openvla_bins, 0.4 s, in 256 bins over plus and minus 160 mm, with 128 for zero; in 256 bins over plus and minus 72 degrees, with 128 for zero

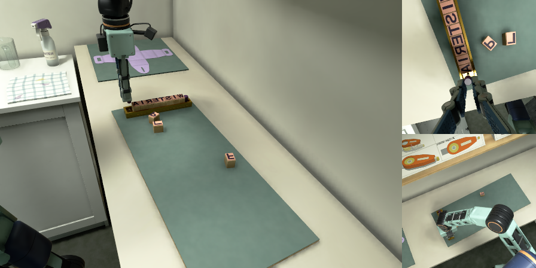R -213 -117 794, -5 80 60, 40 57 -72, 13. Base. Camera 476, 5 -80 -60

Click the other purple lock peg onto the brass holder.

126 130 130 128 128 128 0 128 128 128
